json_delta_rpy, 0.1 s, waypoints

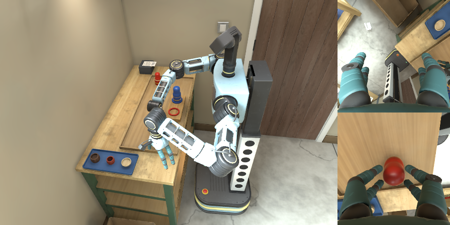R 443 107 80, 0 0 -100, -97 25 0, 46, tips 19 -30 131, 19 31 131, -19 31 131, -19 -31 131. L 363 432 310, 0 0 -100, 67 -74 0, 112, tips 19 66 131, 19 -66 131, -19 -66 131, -19 66 131. Base. Camera 198 1040 1139, 13 -72 -68, -99 -11 -7

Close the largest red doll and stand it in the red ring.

{"right": {"position": {"x": -0.3, "y": 0.9, "z": -12.9}, "rotation": {"roll": 0.3, "pitch": -0.2, "yaw": 0.0}, "grip": 0.28, "thumb": {"thumb_x": 0.0, "thumb_y": 7.9, "thumb_z": 0.0}, "index": {"index_x": 0.0, "index_y": -7.6, "index_z": 0.0}, "middle": {"middle_x": 0.0, "middle_y": -7.6, "middle_z": 0.0}, "ring": {"ring_x": 0.0, "ring_y": 7.6, "ring_z": 0.0}}, "left": {"position": {"x": 0.0, "y": -0.1, "z": 0.0}, "rotation": {"roll": 0.2, "pitch": 0.1, "yaw": 0.1}}, "base": {"forward": 0.0, "left": 0.7, "turn_left": 0.0}}
